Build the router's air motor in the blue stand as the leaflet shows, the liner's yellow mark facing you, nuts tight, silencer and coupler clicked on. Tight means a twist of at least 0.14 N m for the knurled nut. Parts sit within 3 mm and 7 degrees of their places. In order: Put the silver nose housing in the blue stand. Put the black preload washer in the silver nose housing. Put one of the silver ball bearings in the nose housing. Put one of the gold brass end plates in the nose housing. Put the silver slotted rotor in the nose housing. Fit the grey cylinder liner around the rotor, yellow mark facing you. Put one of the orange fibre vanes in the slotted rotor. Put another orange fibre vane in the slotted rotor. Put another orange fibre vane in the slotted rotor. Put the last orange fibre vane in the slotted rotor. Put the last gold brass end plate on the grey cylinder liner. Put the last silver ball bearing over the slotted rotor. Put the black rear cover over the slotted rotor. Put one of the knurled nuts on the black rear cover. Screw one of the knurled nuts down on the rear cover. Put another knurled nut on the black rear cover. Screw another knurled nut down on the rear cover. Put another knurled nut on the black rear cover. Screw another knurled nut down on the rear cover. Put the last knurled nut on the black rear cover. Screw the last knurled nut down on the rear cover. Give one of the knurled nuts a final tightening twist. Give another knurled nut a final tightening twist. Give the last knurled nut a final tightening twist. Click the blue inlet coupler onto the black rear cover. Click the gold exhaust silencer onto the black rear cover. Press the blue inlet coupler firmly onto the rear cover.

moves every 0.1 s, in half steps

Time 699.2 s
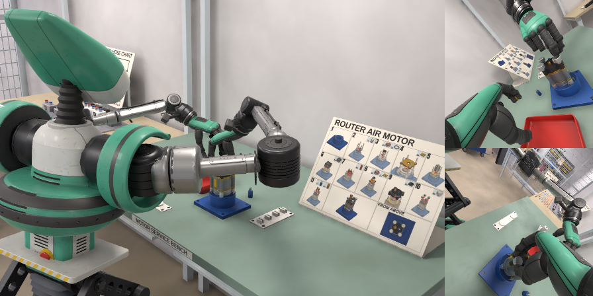C520 R498644599500600500424500565010t507534622i524557623m507563625r490541557l478541552e530604506 L493652647531594487414534537068t515495625i524412625m506412625r490460566l478461560e385622628

R501510504500572500500t512531486i497491496m498484492
R505510507500528500500t515531486i498492497m499483492
Rt516531486m500481491
hold
Rt513526490i498493497m498485493
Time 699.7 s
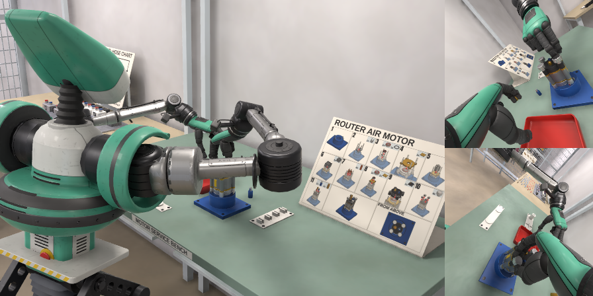C520 R498645599500600501440499580011t508534623i524557623m509563625r490542556l478542551e530603499 L493653647531594487414534537068t515495625i524412625m506412625r490460566l478461560e385622628

R502506502t504510497i499497499m498494498
R504502503498502500500t499500500i499500500m499500500
R503500505t500499500i500501500m500501500
R504498503t500498500i500502500m500502500
R502496502t501498500i500502500m500503500
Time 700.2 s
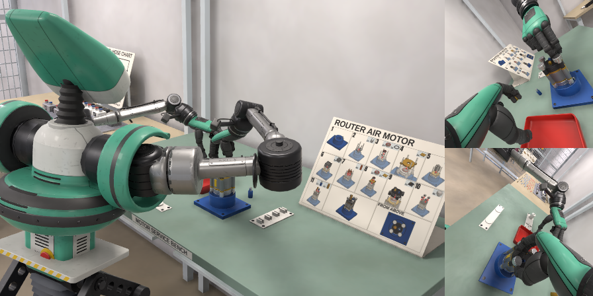C520 R499644600500600500440500580016t507531623i524560624m507564625r490542556l478542551e530603500 L493653647531594487414534537068t515495625i524412625m506412625r490460566l478461560e384622628

R502496502500496500500t501495500i500505500m500506500r500500501l500500501
R502494500500458500500t504494501i500507501m500507500r500500503l500498503
R500492498500414500500t506495501i499509501r500499504l501497504
R498498500498394502500t506497501i499505501r500498507l500499504e496500585
R498504502498394502500i500501500m500499500r500499504l500500502
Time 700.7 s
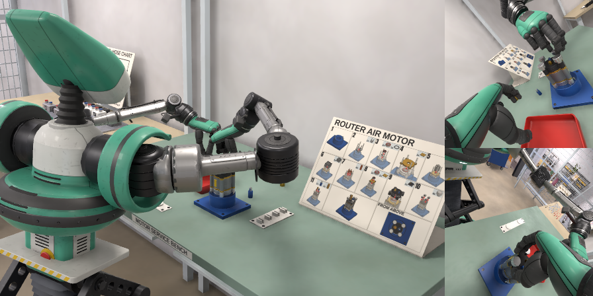C520 R499643600500600500405500530030t513525624i523570625m507572625r490541562l478540555e530604511 L494653647531594487414534537068t515495625i524412625m506412625r490460566l478461560e384622628

R500502502500430502500i500499500m500497500r500500504l500500502
Rt501500500r500500502
Rr500500502l501500502
Rr500500502
Rt501501500i500499500m500498500r500500502l501499503
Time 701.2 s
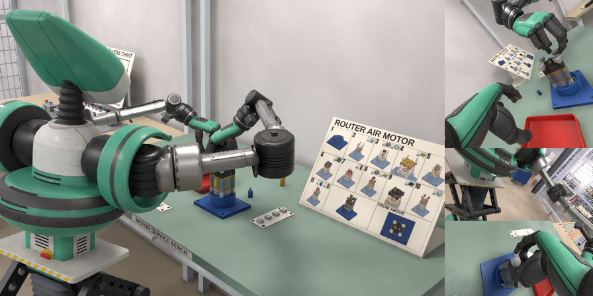C520 R499643600499600500400499510029t514525624i523568625m507569625r490541565l479540558e529604519 L493653647531594487414534537068t515495625i524412625m506412625r490460566l478461560e384622628

R498502500t501507500i500494500m500492500
R498504500t500511500i500489500m500489500l500499501
Rt500503500i500499500m499499500
Rt501513496i499495498m499495497r500500498l500501498
Rt503526490i498491496m499489494r500500497l501500497
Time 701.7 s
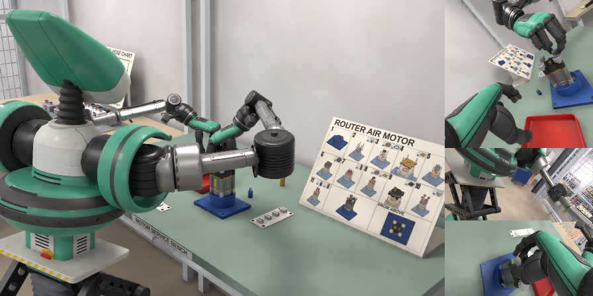C520 R499644600500600500400500510015t515532624i523561624m506562625r490541565l478539559e529604519 L493653647531594487414534537068t515495625i524412625m506412625r490460566l478461560e384622628

Rt504533484i498485494m499484492l501501497
R498504500t504531485i498487495r500500497
R498508500500504498500t503532485i498486495m499483492r500500497l501501498
R498510500500540498500t503531486l500500498
R500512502500584498500r500500497l500500498e510498427
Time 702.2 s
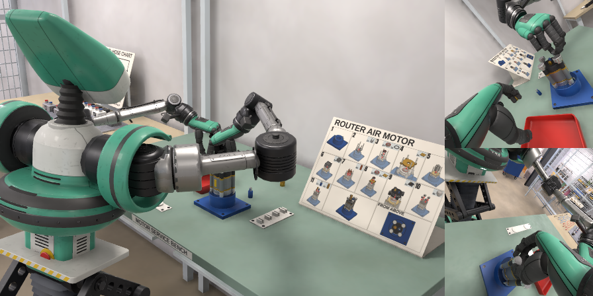C520 R499645599500600500405500531011t513534623i523559624m505561624r490541561l479540555e529605515 L493653647531594487414534537068t515495625i524412625m506412625r490460566l478461560e385622628

R500512502500608500500l500500498e507494412
R500510502500608500500e502494417
R503510507502572500500t512531486i498491497m500484493r500501497l500501498
R505510507
R507510507498508500500t518531486i498494497m499482492l500501498
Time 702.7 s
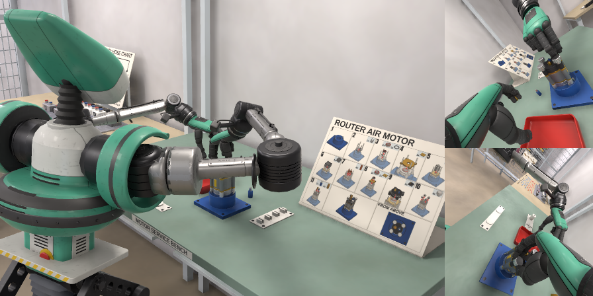C520 R498645599499600501439499580009t505535622i523555623m507563625r490541557l478541552e530603499 L493652647531594487414534537068t515495625i524412625m506412625r490460566l478461560e384622628

Rt519530486m499483492r500501498
R505510505
Rt516524491i499495498m499485493
R503506505t506510498i499497499m499494498r500500501
R503502505t499500500i500499500m499500500r500499501
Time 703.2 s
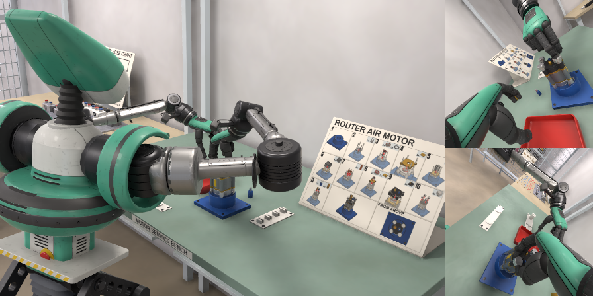C520 R498644599499600500440499580011t505534622i524557623m508563625r490542557l478541551e530603499 L493653647531594487414534537068t515495625i524412625m506412625r490460566l478461560e384622628

R505500505t499499500i499500500m499501500
R506498503t500499500i500501500m499502500
R504496503t501498500i500502500m499504500
R504494503t502494500i500505500m499507500r500500501l500500501
R502480502t506493501i500509501m499508500r500499504l501498503
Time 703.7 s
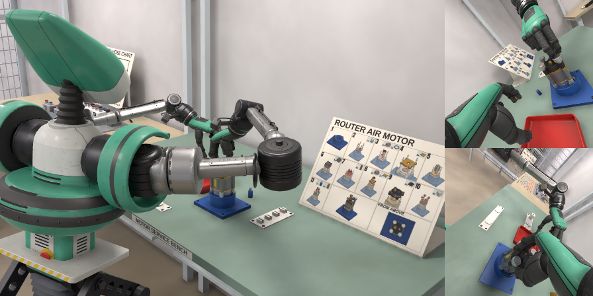C520 R499643600500600500440500580021t506529623i524562624m506568625r490541557l478541552e530603500 L493653647531594487414534537068t515495625i524412625m506412625r490460566l478461560e384622628

R502466502t507494501i500510501m500505500l500498505
R511470508500494500500t507497501m500500501r500499506l500499503
R521484516500488500500t505499501i500502501m500498500l500500502
R526494521500486500500r499501503l500500502
R526498523500484500500r500500502
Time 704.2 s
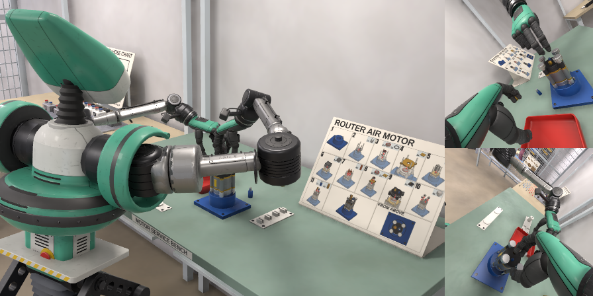C520 R503638603500600500434500575030t514524624i524569625m506569625r490540564l478539557e530602504 L493653647531594487414534537068t515495625i524412625m506412625r490460566l478461560e384622628

R526500523500484500500r500500502
R524500521500486500500t501500500l501500502
R516512513500492500500
R506526503
R500528500l500500501e500502498
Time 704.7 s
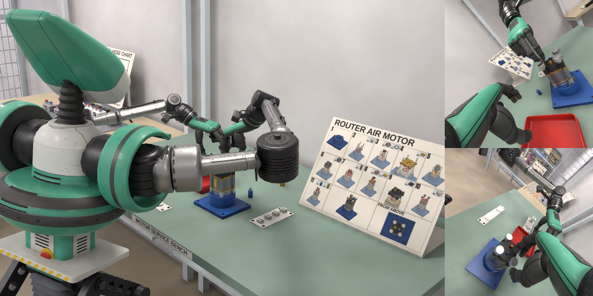C520 R507642607499600500428500569029t515525624i524569625m506569625r490540566l479539559e530603510 L493653647531594487414534537068t515495625i524412625m506412625r490460566l478461560e384622628

R500524498
R500512500
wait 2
Rt500502500i500498500m500499501
Rt500507500i500492500m500494501
Rt500511500i500489500m500489500
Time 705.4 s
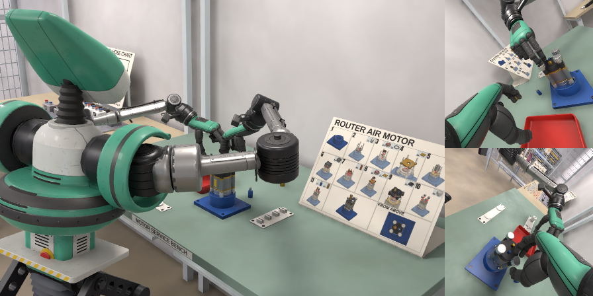C520 R507643607499600501428499569025t515527624i524566626m506568626r490540566l479539559e530603509 L493653647531594487414534537068t515495625i524412625m506412625r490460566l478461560e384622628

R500504498t500507499i499496499m500496499
Rt502518494i499492497m500492496r500500498l500500498
Rt504530487i498487494m499488493r500500497
Rt504532485i498484494m499485493l501500497
Rt504532485i497483493m499484493r500500497
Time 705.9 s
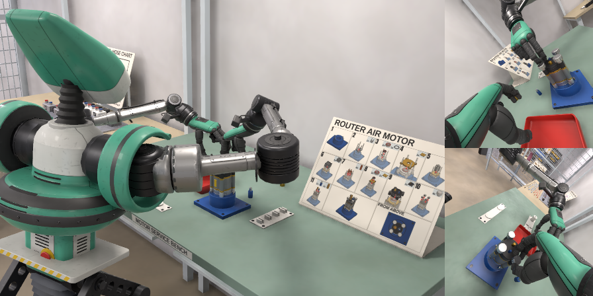C520 R508644607500600500428500569012t516534623i524561625m505562624r490540563l479539557e530603509 L494653647531594487414534537068t515495625i524412625m506412625r490460566l478461560e385622628

Rr500500497l501501498
Rr500500497l500501498
Rt503531485m501485493r500500497l500500498
R498504502r500500497l500500498
R498508502500504500500
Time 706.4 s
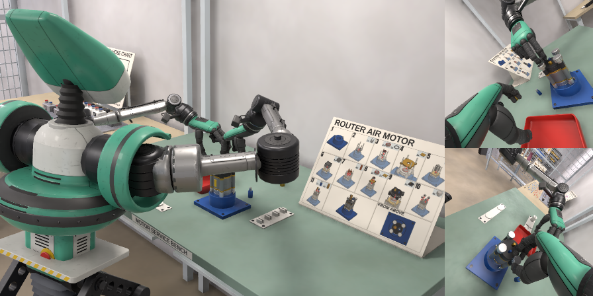C520 R508644607500600500428499569012t516534623i524560624m505561624r491540559l479540554e530603509 L494653647531594487414534537068t515495625i524412625m506412625r490460566l478461560e385622628

R498512500498536498500r500501498l500501498
R498514500498576498500
R500512500500594500500
R502512502500596500500t507531486i497487495r499501499l500501499e499488471
R504512503500580500500e498486487
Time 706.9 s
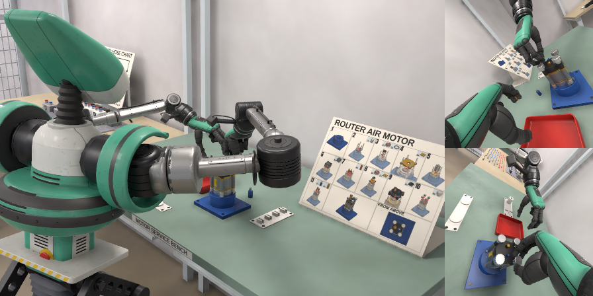C520 R507644607500600500483500599010t509535623i524557624m506563624r490541557l479541552e530601501 L493652647531594487414534537068t515495625i524412625m506412625r490460566l478461560e384623628

R504510503500544500500t512531485m499482492r499501499
hold
Rt514531486r500502499
hold
Rt509519493i498493498m499489496r500501500
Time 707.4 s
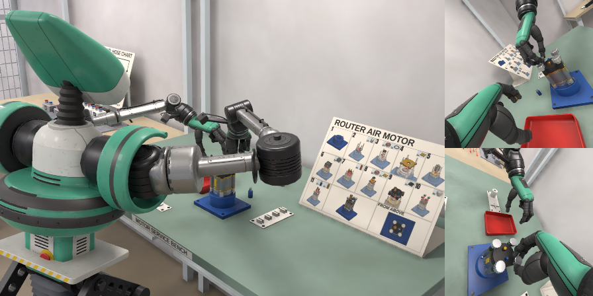C520 R507644607500600501502499600010t509535623i525557624m507563624r490543556l478542551e530600501 L493653647531594487414534537068t515495625i524412625m506412625r490460566l478461560e384623628

R504506501t501504499i499499499m500498499r500499500
R504502501t499499500i500501500m500501500
R504500501t500499500i500501500m500501500r500499500
R504496499t500499500i500502500m500502500
Rt500499500i500502500m500503500
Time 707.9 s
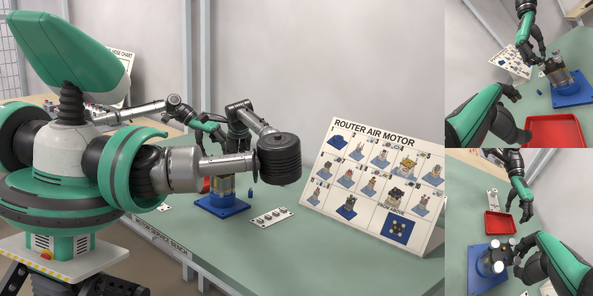C520 R507644607500600500502500600016t509531623i525560624m506565625r490542556l478542551e530600501 L493653647531594487414534537068t515495625i524412625m506412625r490460566l478461560e384623628

R502488500t502494500i500506500m500505500r500499502l500499502
R500472500t504492501i500508501r500499504l500499503
R492466500500490500500t505494501i498508501m500501501r500499507l500499503
R473476501500460500500t504498501i498504501l501499505
R456488504498436500500r500500504l501499504
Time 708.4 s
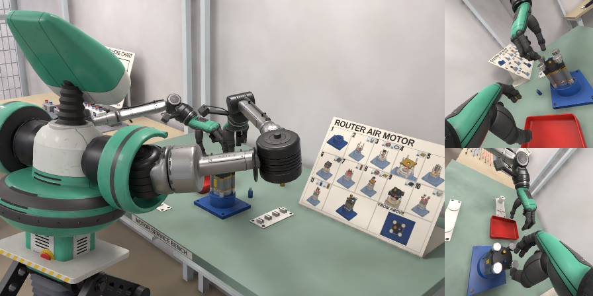C520 R504638607500600500482500598029t514525624i524569625m506569626r490540563l478540556e530599502 L493653647531594487414534537068t515495625i524412625m506412625r490460566l478461560e384623628

R450496505500428502500r500500502l501499504
R450498505500426502500t501500500r500500502e499500536
R451498503500426502500m500501500r500500502e497500546
R459504502500438502500l500500501e498506544
R477522502500466502500e499512524
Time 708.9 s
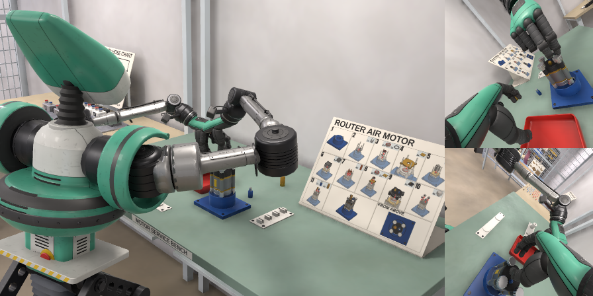C520 R491639608500600500428500570029t515525624i523569625m507569626r490540566l479539559e529600512 L493653647531594487414534537068t515495625i524412625m506412625r490460566l478461560e384623628

R494528501e501512504
R500524498e500508498
R501522496e500506498
hold
hold
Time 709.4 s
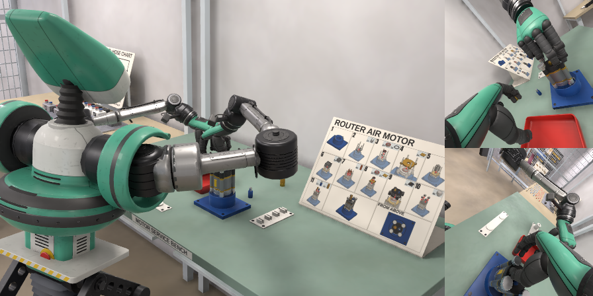C520 R491644608499600500427500569029t515525624i523569625m507569626r490540566l479539560e530602513 L493653647531594487414534537068t515495625i524412625m506412625r490460566l478461560e384622628

hold
hold
Rt500505500i500495500m500495500
Rt500510500i500490500m500489500
Rt500503499i500498499m500498499
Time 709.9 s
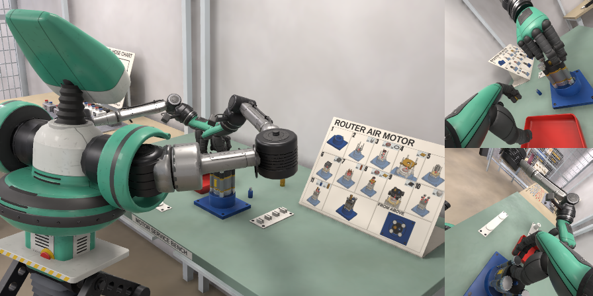C520 R491644608499600500427500569017t515531624i524563626m507563626r490540566l479539560e530602513 L493653647531594487414534537068t515495625i524412625m506412625r490460566l478461560e384622628

Rt501514496i499493498m499493497r500500498l500500498
Rt503525490i498489496m499488494r500500497
Rt504534485i498483494m499483492l501500497
Rr500500497
Rr500500497l501501498
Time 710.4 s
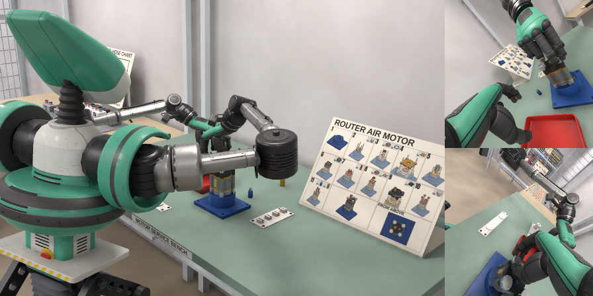C520 R491644608499600500427500569012t515534623i524561625m506562624r490540562l479539556e530602512 L494653647531594487414534537068t515495625i524412625m506412625r490460566l478461560e384622628

Rl501500498
Rr500500497l500500498
R498500500l500500498
R498506500
R498510500500516498500r500501497l500501498
R498512500500552498500
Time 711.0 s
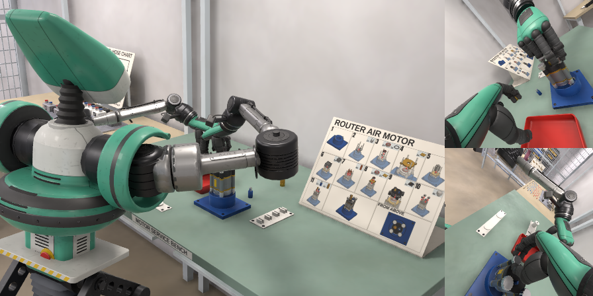C520 R491644608500600500435500576012t515534623i524561624m506561624r490541558l479540553e530602512 L493653647531594487414534537068t515495625i524412625m506412625r490460566l478461560e384622628

R500512500498582500500
R500512500498594500500i497485494m499485493r499501499l500501499
R500512500500594500500e498478491
R500512502502570500500
R502510502500532498500r500502499l500501499
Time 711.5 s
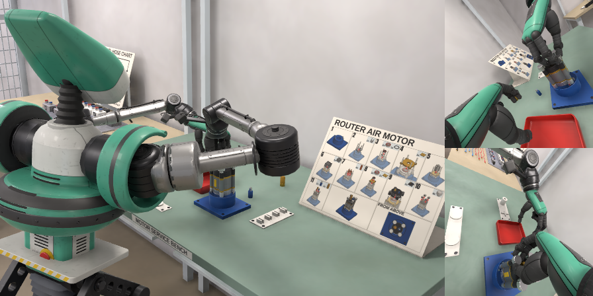C520 R491644608499600501501499600011t513535623i525560624m504561624r490542557l478541552e529597507 L493652647531594487414534537068t515495625i524412625m506412625r490460566l478461560e384622628

hold
hold
R502506502t505522491i497489496m501490496
R502504502t501507498i499497499m500497499r500499500
R502500502t500499500i500501500m500501500
R502498502t500499500i500501500
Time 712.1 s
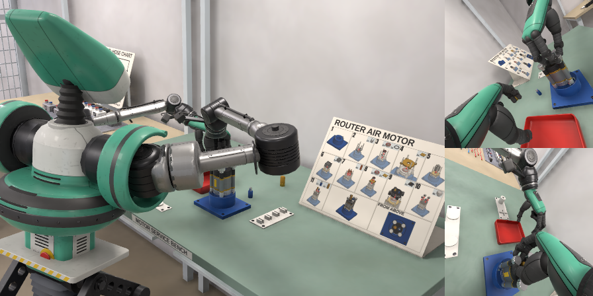C520 R491644608500600500502500600014t513533623i525561624m504562624r490542556l478542551e529597507 L493653647531594487414534537068t515495625i524412625m506412625r490460566l478461560e384622628

R502496500t500499500i500502500m500502500
R502494500500494500500t500499500i500502500m500503500
R500494500500462502500t500495500i500506500m500505500r500499502l500499501
R500494500498428502500t501493500i500506500m501504500r500497503l501498505
R502496500500410500500t502495501i499504501m501503501r500499506l500499503
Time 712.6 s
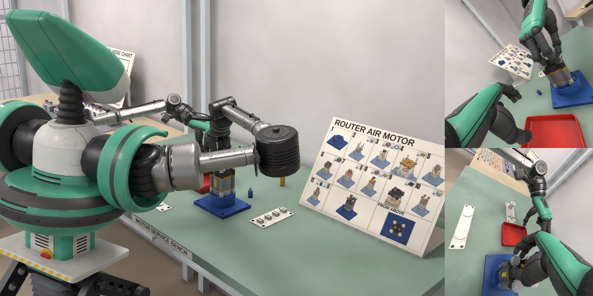C520 R491643608500600499475501597025t513527624i525567624m505567624r490541558l478541552e530598507 L493653647531594487414534537068t515495625i524412625m506412625r490460566l478461560e384622628

R500502500500404502500m501502501r500499504l501498505
R498504500500418502500r500500503l500500503
R498502502502454502500m501501500r500500502l500500503
Rr500500502l500500502
R500498498r500500502
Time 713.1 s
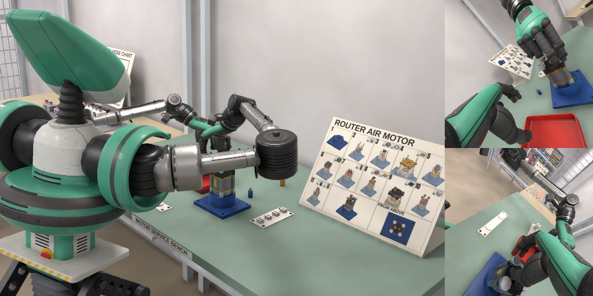C520 R491643609500600500427500568029t515525625i524568625m506569625r490540563l478540558e530602513 L493653647531594487414534537068t515495625i524412625m506412625r490460566l478461560e384622628

Rr500500502
R500500500t500505500i500495500m500496500r500500502l501499502
R500504500t500511500i500490500m500490500r500500502
Rt501504499i500498499m500499499l500500501
Rt502514496i499494498m500494498r500501499l500500498
